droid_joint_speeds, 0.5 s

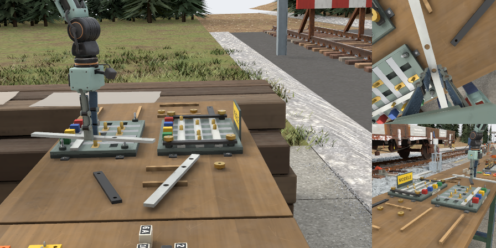R joints -23 33 -29 124 30 30 -12, 424 -13 93, 0 -1 -100, -28 -96 1, 24. Torso joints 439. Base. Camera 667 -1386 439, 2 97 -24, 100 -2 -2

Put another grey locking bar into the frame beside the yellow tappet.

[-0.07, 0.02, 0.34, -0.16, -0.34, 0.01, -0.78, 0.90, 0.001, 0.000, 0.000, 0.000]
